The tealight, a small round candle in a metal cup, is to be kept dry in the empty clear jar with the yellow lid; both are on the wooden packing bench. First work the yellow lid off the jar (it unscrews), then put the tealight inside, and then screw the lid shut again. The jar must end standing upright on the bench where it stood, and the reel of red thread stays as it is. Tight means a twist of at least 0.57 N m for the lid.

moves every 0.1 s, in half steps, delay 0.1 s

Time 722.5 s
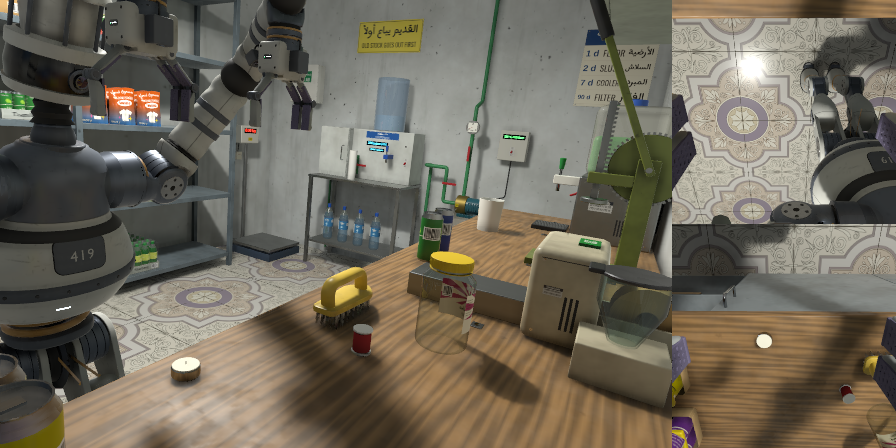C512 R432503413500600500553500585120e376474387 L475503460500600500447500415120e444478512

hold
R509502500504504498500 L511508499496502497500
R521506498508510494500 L528518497489506492500
R538510496512518489500 L551534494482510487500
R552514496517524485500 L568546492476514481500
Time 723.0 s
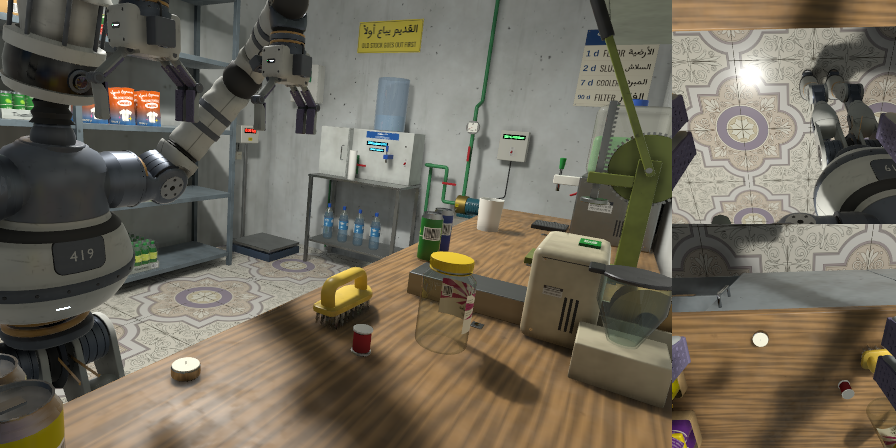C512 R434504413503600504557496582120e377474386 L478506460503600496445498417120e445479513

R560514494521528480500 L579554491472518476500
R563516495523528479500 L580556490472518476500e538560557
R563514492523528479500 L579556488470518477500e547578557
R566516493521528480500 L582556489469516475500e544582554
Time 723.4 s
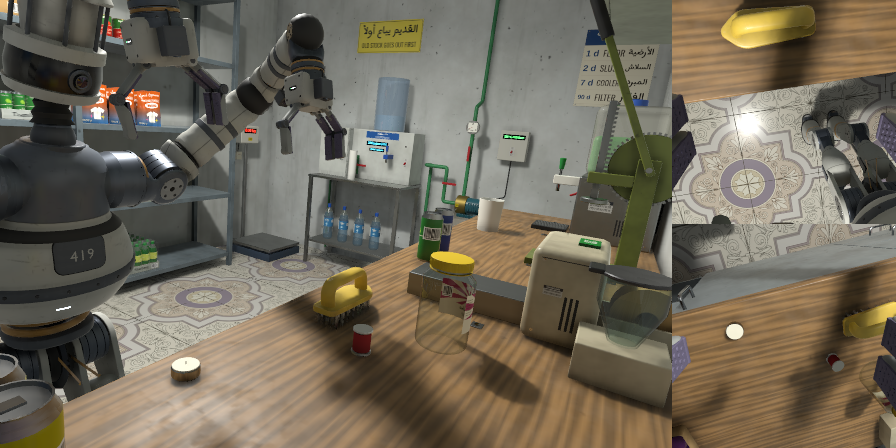C512 R446507412517597516569477568120e377476382 L493516458516596477434493425120e451487523

R564514494521528480500 L581554492469516475500
R563514495523530479500 L581554492469516475500
R562514493523530479500 L579552491469518475500
R565516491523530479500 L580554490469518475500
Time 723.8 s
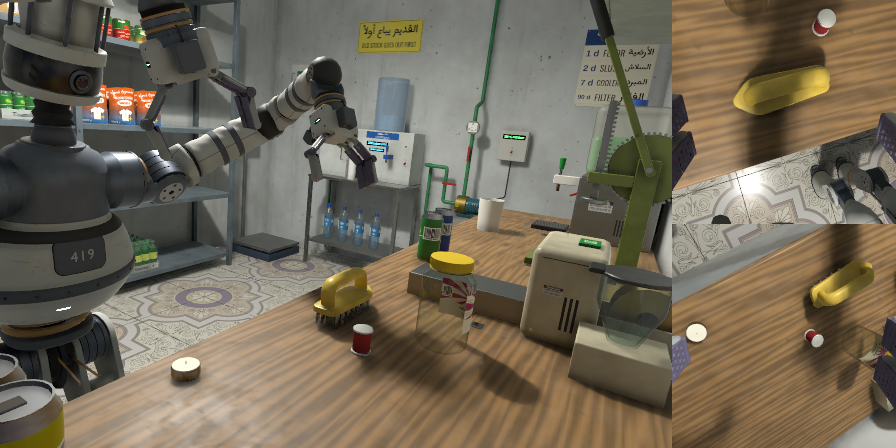C512 R459510411533591525577459549120e379478378 L509527456526586456425489435120e458501532

R565514491523530479500e505514475 L580556490469518475500
R563514492523528479500 L580554490469516475500
R563514492523528479500 L580554490468516474500
R563516492521528480500 L580556490469516475500
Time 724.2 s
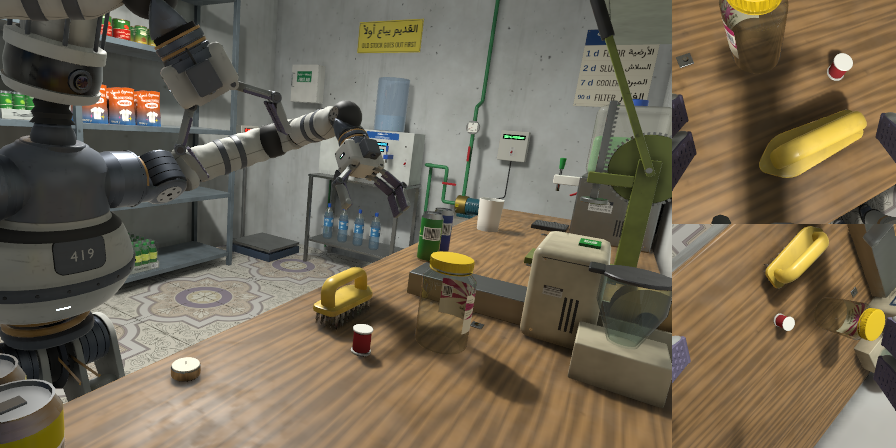C512 R472513409550581530578443525120e379481374 L525538453531570436415490448120e461512537

R563514492521530480500 L578558485469516475500
R563514492521530480500 L571558477469516475500
R562514490523530479500 L563562465469514475500
R562514490522530477500 L552564453469514475500
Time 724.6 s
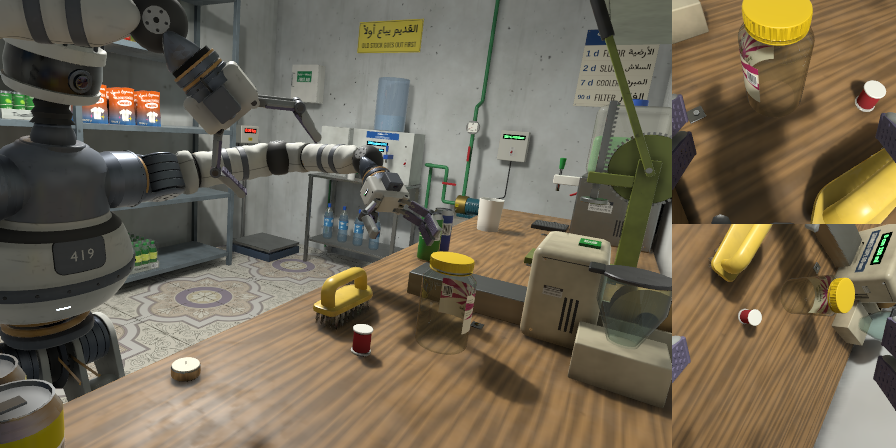C512 R484516407565570529573431501120e381483373 L539549449531550419408494461120e465523535

R554512492519526481500 L540558450476510479500
R540508495515518485500 L524546456484506486500
R523504497509510491500 L512528471
hold
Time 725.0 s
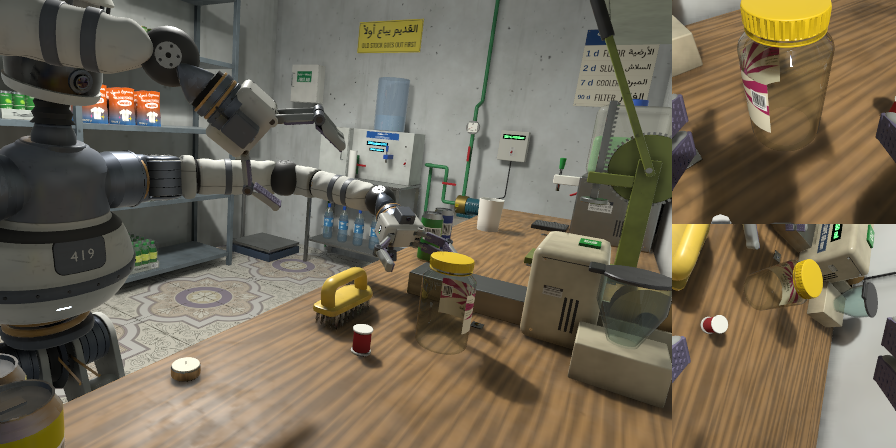C512 R494518406577558526563425481120e384484375 L546560440530535411405500468120e471534526

L503502496
hold
hold
L504508482
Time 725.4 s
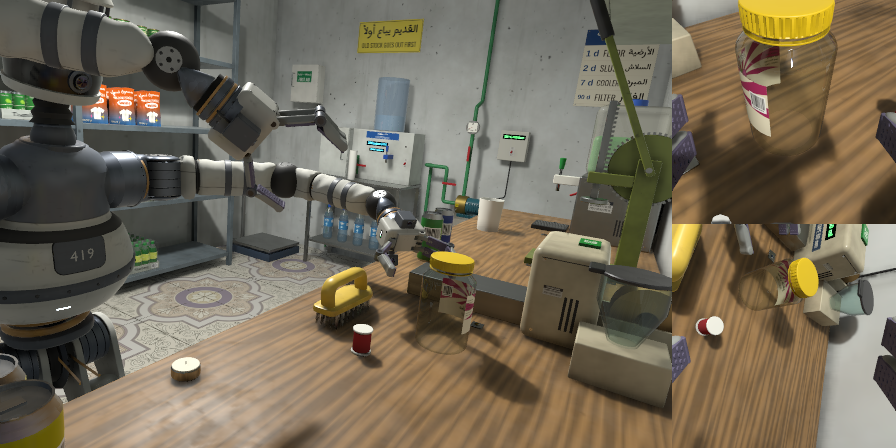C512 R495518406578557526562424480120e384484375 L547561439530534411405500468120e471536525

L510516463
R500500500500502500500 L516522444
L521524440
L521524435
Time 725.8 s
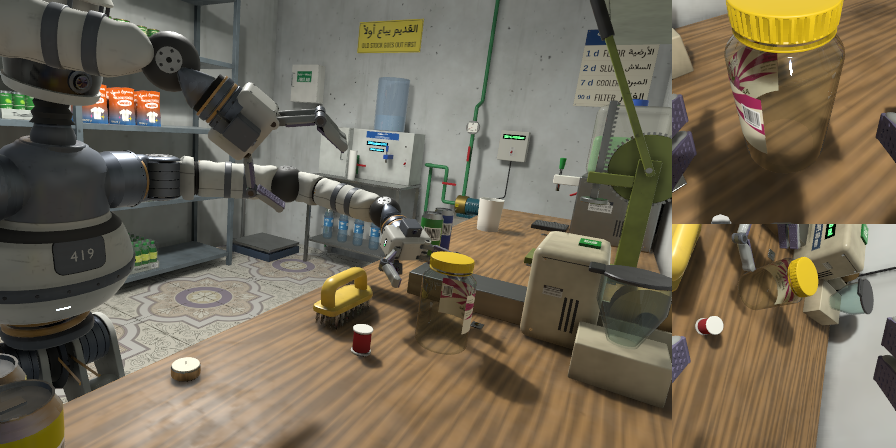C512 R495518406578557525562424480120e384483375 L549564431530534411405500468120e473537518

L522524437
L518520448
L514514466
L508506485
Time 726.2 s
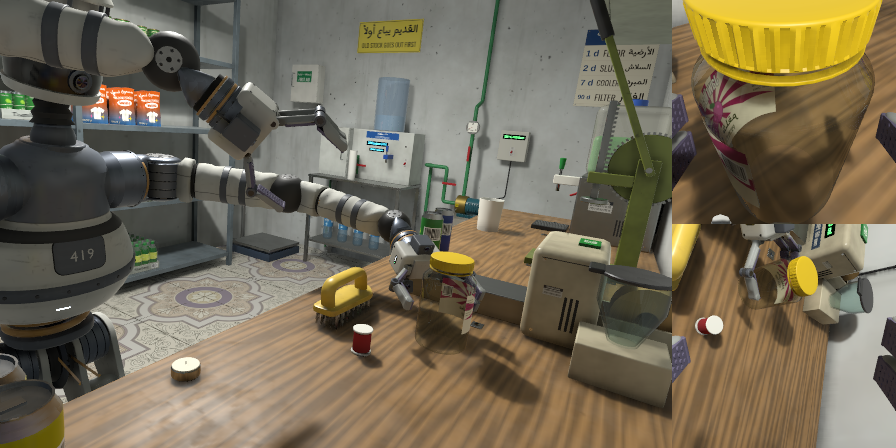C512 R495518406578557525562424479120e384483376 L553568420530534411405500468120e476541503

hold
L502500499
L500500500500500500460
L500500500500500500460
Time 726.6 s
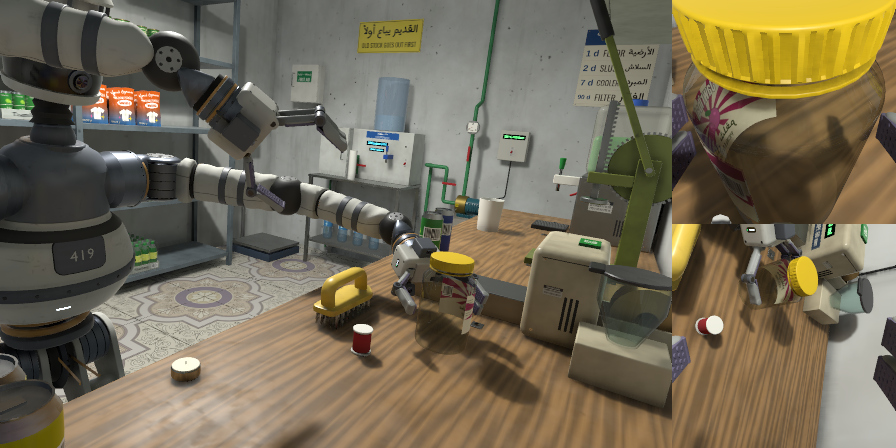C512 R495518406578557525562424479120e384483376 L553569418530534411405500468120e476541500

L500500500500500500460
hold
hold
L500500500500500500460
L500500500500500500460
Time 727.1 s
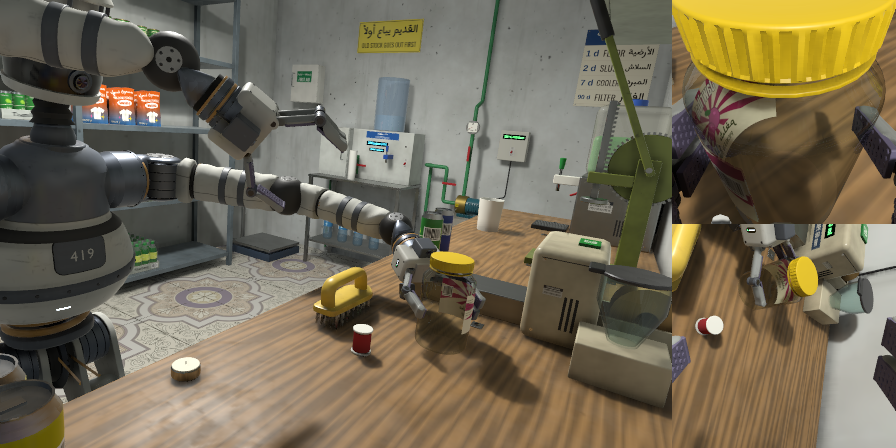C512 R495518406578557525562424479120e384483376 L553569418530534411405500468084e476541500

L500500500500500500490
L500500500500500500490
L500500500500500500490
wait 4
R503500501504502500476 L500478500
R503500501508506503500 L500458500501500497500
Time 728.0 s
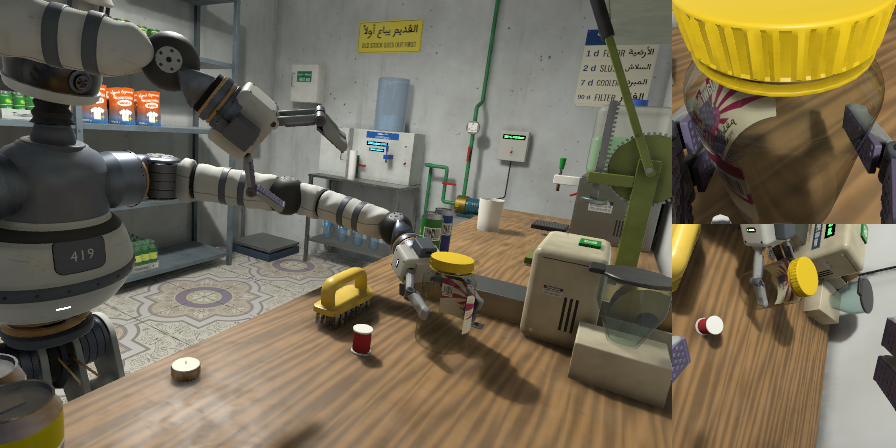C512 R495518406578557525562424479120e384483376 L553569418530534411405500468083e476541500

R503502501514512506500 L498446501504500487500
R505504502519514506500 L496454500509500473500
R508508503522514507500 L493460499511500465500
R511508503522514507500 L488462499511502465500
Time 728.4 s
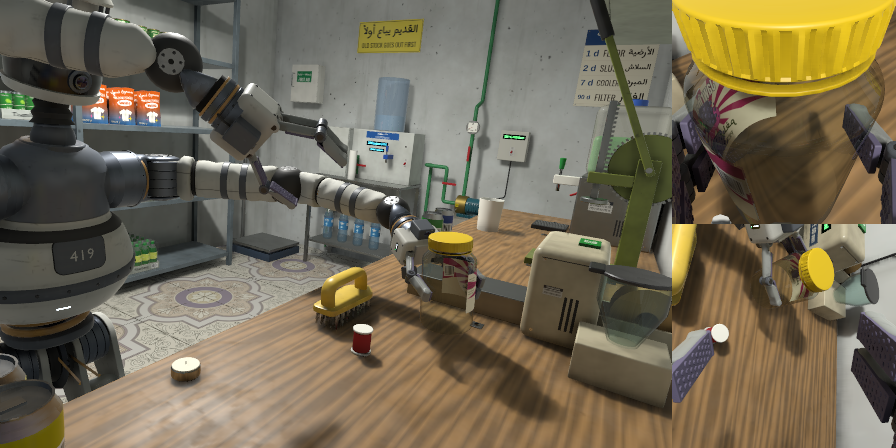C512 R496519406578557525563430467096e385483377 L553559419535534413406513468083e476536504

R511508503519516506500 L483464498512502467500
R513510504519516506500e514506509 L479468498512502467500
R514512506521516505500e514508506 L473472496512502467500
R516512505522516507500 L470476495511502465500
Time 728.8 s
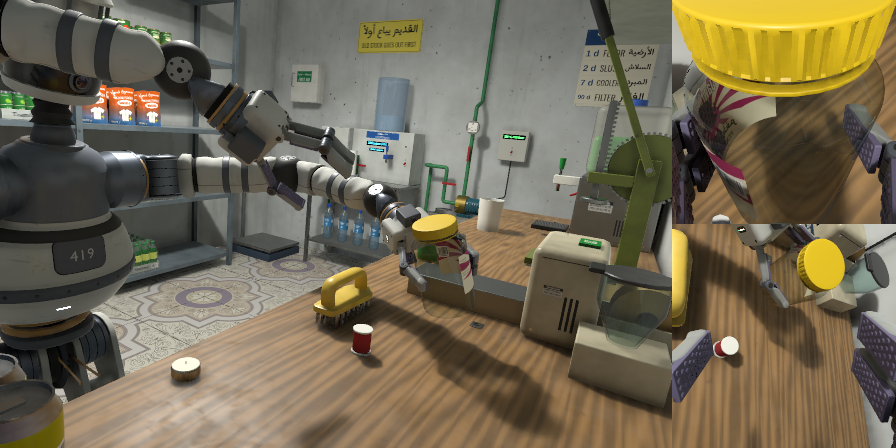C512 R498521407578558525561439450096e387484378 L549552418542532415412538471083e475530511

R519514506520516508500 L468480494512502467500
R520514508519514506500 L465484493512502467500
R522516507521514505500 L462486492512502467500
R522518507521516505500 L460490492512502467500
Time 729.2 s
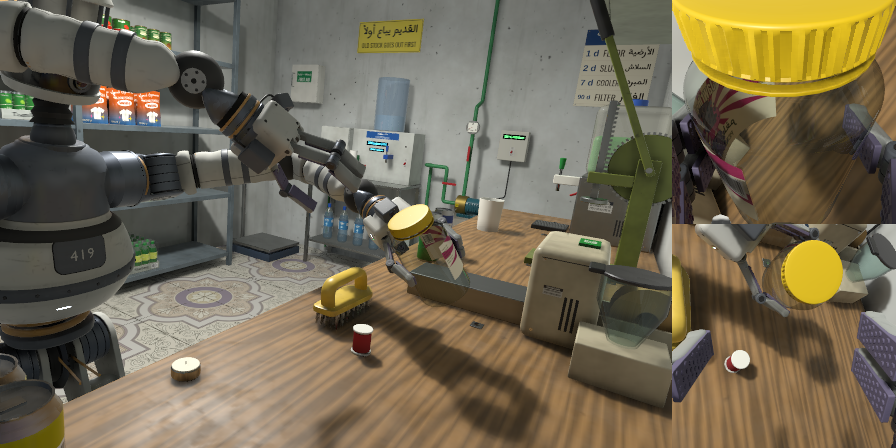C512 R502523408578558525558450436096e390486381 L543548417549527417424560475083e473523516

R523516506521516505500 L460490492512502467500
R522516509519514506500 L463490494512500467500e478422475
R519514506516512505500 L471492497509500473500e482436473
R516512505511510503500 L481494498506500481500e487458480
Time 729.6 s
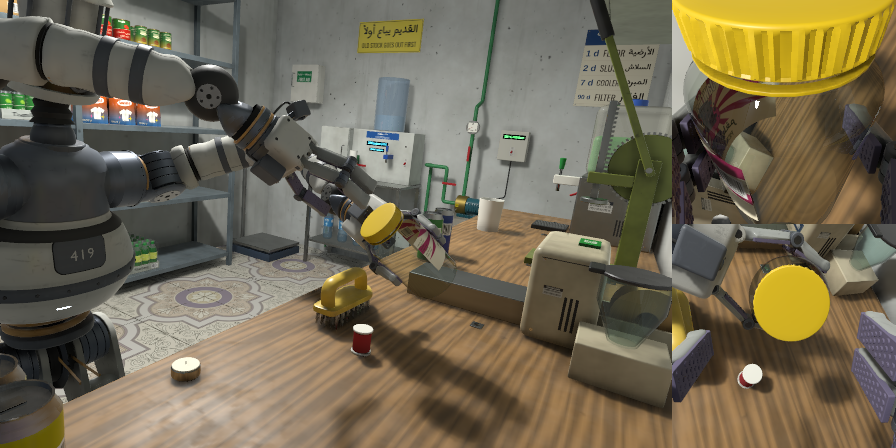C512 R506527410578558525553462424096e395489383 L535546416554521418440578481083e469510515

L492498497504500491500e494482489
hold
hold
hold
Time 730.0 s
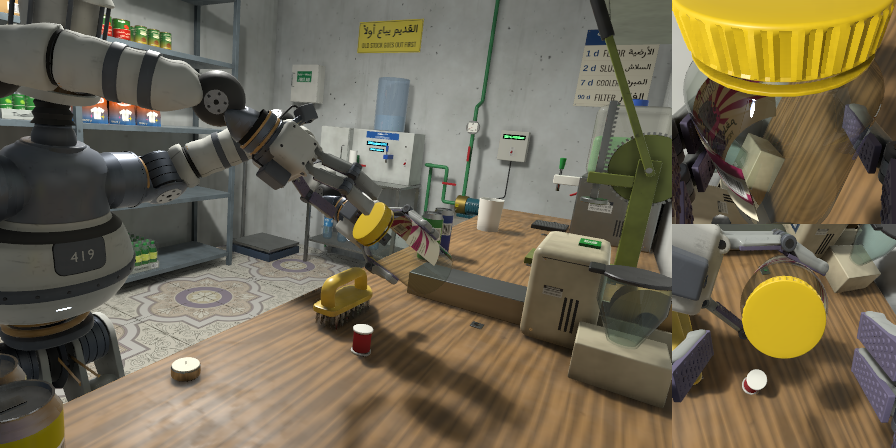C512 R508528410578558525551465421096e397490385 L533546416555519419445582482083e467504512

hold
R517514507
R534524514
R541530515
R533522512 L500500500
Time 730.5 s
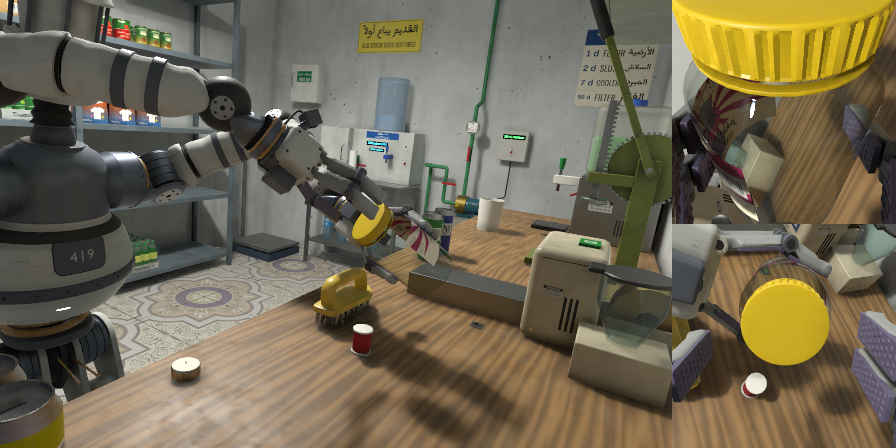C512 R511530411578558525551465421096e400493386 L533546416555520419445582482083e467504512

R517512507
hold
R502500499
R501500497502500499460
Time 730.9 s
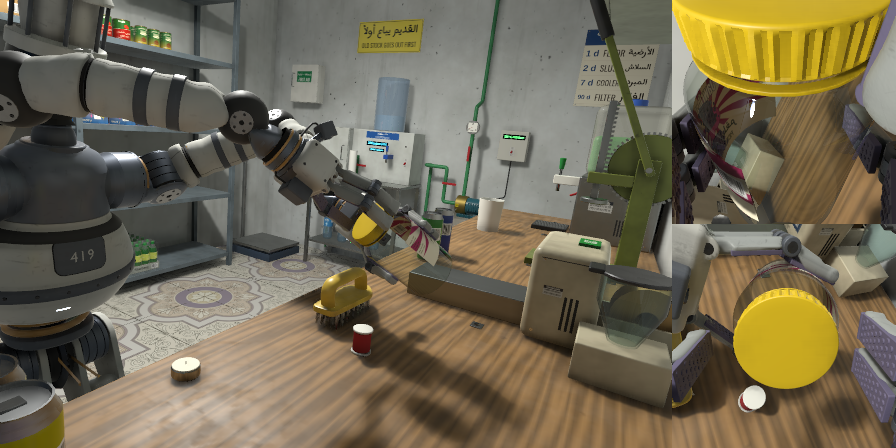C512 R515533413578558525551465421096e404498389 L533546416555519419445582482083e467504512

R499500498502500499460
R500500500500500500460
hold
hold
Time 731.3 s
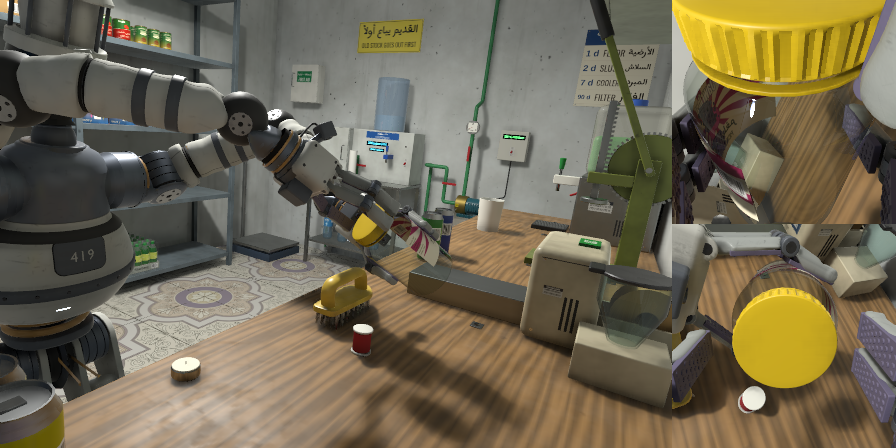C512 R515533413578557525551465421096e404497388 L533546416555519419445582482083e467504512

R500500500500500500460
R500500500500500500490
R500500500500500500490
R500500500500500500490
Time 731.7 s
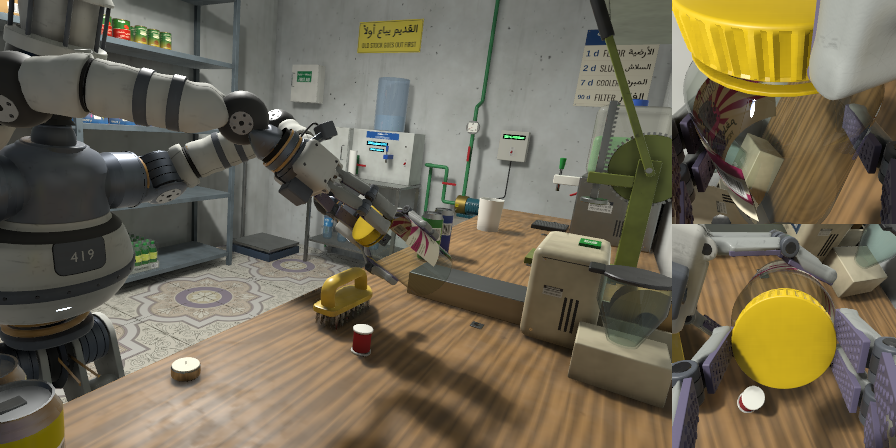C512 R516533413578557525551465421067e404498389 L533546416555520419445582482083e467504512

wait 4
R500500500478484493500
R500500500456466484500
R498502501427446477500
R497500499411434472500
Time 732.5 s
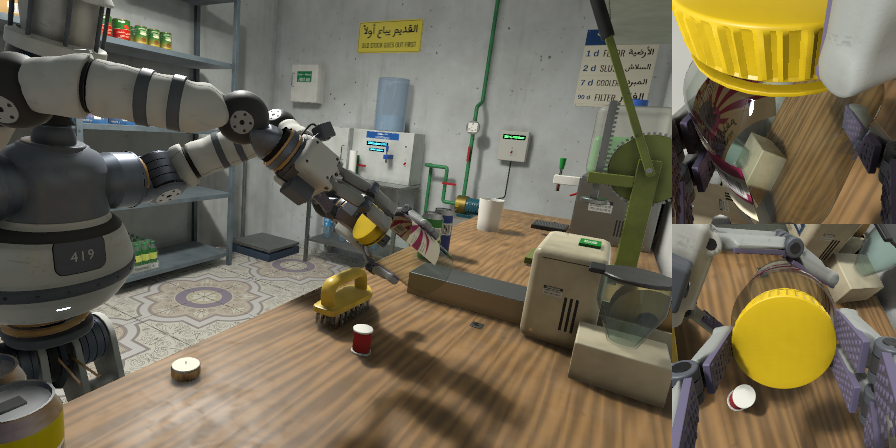C512 R516533413578557525556454430067e404498388 L533546416557517420446582479083e467504512

R498500501403428469500 L498500501505504502500
R500500500406430470500 L500500500504502500500
R499500498407430469500
R499500498407430469500
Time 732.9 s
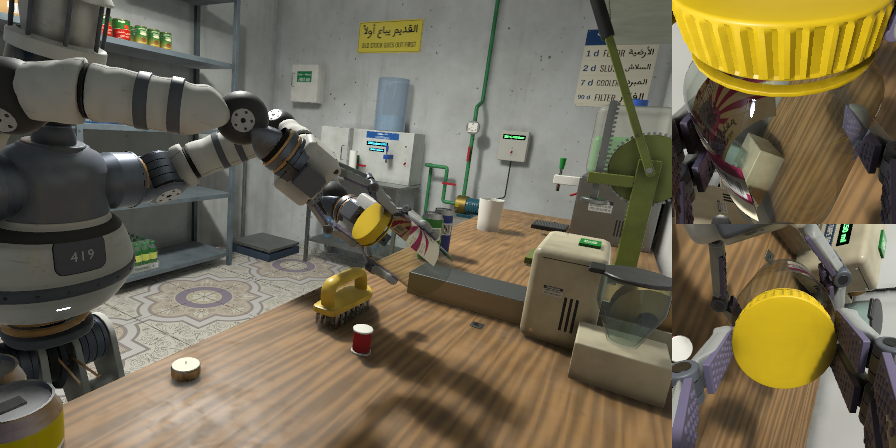C512 R515533413578557525559419501067e404500385 L533546416555519419445582482083e467504512

R500500500406430470500
R500498500406432470500e504520487
R500500500407432469500
R500498500410432470500
